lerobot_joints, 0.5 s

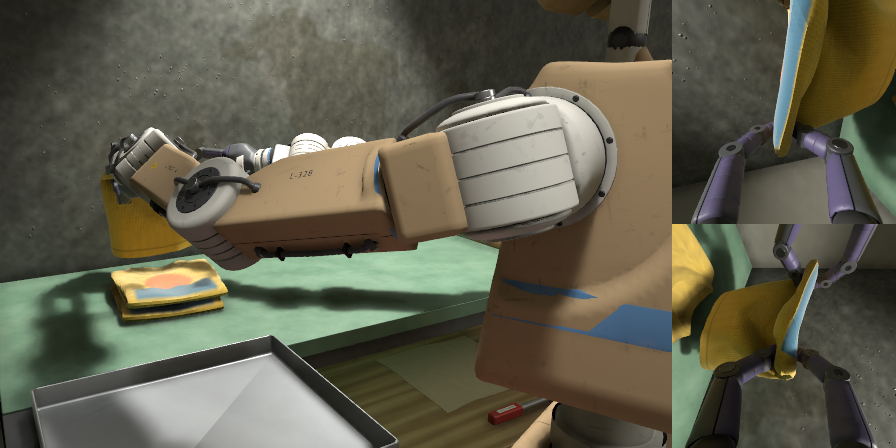R joints 72 -12 -47 38 -1 -24 40, 741 44 990, 90 38 -20, 18 8 98, 5, tips 0 -11 145, 0 11 145. L joints 75 10 -43 43 -17 -20 48, 790 155 1005, 93 -30 -23, -22 7 -97, 4, tips 0 11 145, 0 -10 146. Torso joints 396. Base. Camera -152 711 1175, 61 -75 -24, -77 -63 1
{"right_j1.pos": 71.7, "right_j2.pos": -12.3, "right_j3.pos": -46.9, "right_j4.pos": 37.9, "right_j5.pos": -0.7, "right_j6.pos": -24.1, "right_j7.pos": 39.6, "right_grip.pos": 4, "right_thumb_x.pos": 0.0, "right_thumb_y.pos": -10.6, "right_thumb_z.pos": 145.0, "right_index_x.pos": 0.0, "right_index_y.pos": 10.9, "right_index_z.pos": 145.5, "left_j1.pos": 75.0, "left_j2.pos": 9.9, "left_j3.pos": -43.2, "left_j4.pos": 43.1, "left_j5.pos": -17.3, "left_j6.pos": -19.6, "left_j7.pos": 48.1, "left_grip.pos": 3, "left_thumb_x.pos": 0.0, "left_thumb_y.pos": 10.6, "left_thumb_z.pos": 145.2, "left_index_x.pos": 0.0, "left_index_y.pos": -10.1, "left_index_z.pos": 145.7, "t1.pos": 395.6, "forward.pos": 0.0, "left.pos": 0.0, "turn_left.pos": 0.0}

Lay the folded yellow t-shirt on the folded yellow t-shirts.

{"right_j1.pos": 69.3, "right_j2.pos": -11.3, "right_j3.pos": -47.2, "right_j4.pos": 42.5, "right_j5.pos": -0.9, "right_j6.pos": -27.1, "right_j7.pos": 39.5, "right_grip.pos": 0, "right_thumb_x.pos": 0.0, "right_thumb_y.pos": -0.2, "right_thumb_z.pos": 140.6, "right_index_x.pos": 0.0, "right_index_y.pos": -5.5, "right_index_z.pos": 138.0, "left_j1.pos": 71.8, "left_j2.pos": 12.8, "left_j3.pos": -42.6, "left_j4.pos": 49.2, "left_j5.pos": -18.2, "left_j6.pos": -21.1, "left_j7.pos": 49.0, "left_grip.pos": 0, "left_thumb_x.pos": 0.0, "left_thumb_y.pos": -0.9, "left_thumb_z.pos": 140.2, "left_index_x.pos": 0.0, "left_index_y.pos": 6.6, "left_index_z.pos": 138.0, "t1.pos": 395.6, "forward.pos": 0.0, "left.pos": 0.0, "turn_left.pos": 0.0}
